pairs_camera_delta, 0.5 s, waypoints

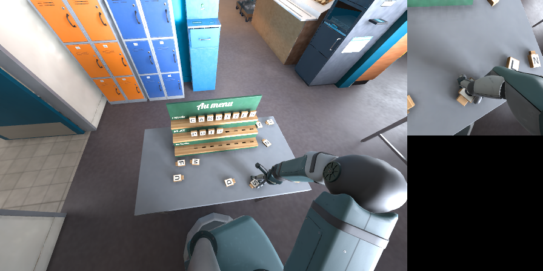R 301 292 784, -50 72 49, 65 -6 75, 0, tips 64 57 104, 21 42 64, 5 41 112. Base. Head 70 58. Camera 828, 0 -54 -84

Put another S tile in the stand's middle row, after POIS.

position x=-1 y=+1 z=+4 thumb thumb_x=+0 thumb_y=+0 thumb_z=+0 index index_x=-1 index_y=+0 index_z=+0 middle middle_x=-1 middle_y=+2 middle_z=+2 | base forward=+0 left=+0 turn_left=+0.0 | head pan=-0.1 tilt=+0.0
